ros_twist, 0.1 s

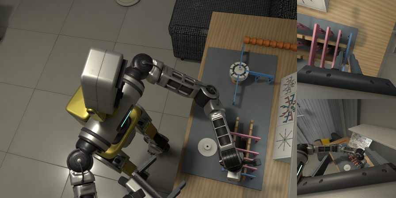R 374 -117 512, 23 93 -29, 97 -21 10, 110. L 568 75 106, 23 6 -97, 27 -96 0, 22. Base. Camera 543 -226 1443, -33 28 -90, 85 50 -16

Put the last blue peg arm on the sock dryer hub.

right_twist: {linear: {x: 0.000, y: 0.000, z: 0.000}, angular: {x: 0.00, y: 0.00, z: 0.00}}
right_gripper: {position: 0.110}
left_twist: {linear: {x: 0.001, y: 0.002, z: -0.040}, angular: {x: 0.00, y: 0.00, z: 0.00}}
left_gripper: {position: 0.022}
cmd_vel: {linear: {x: 0.000, y: 0.000}, angular: {z: 0.00}}
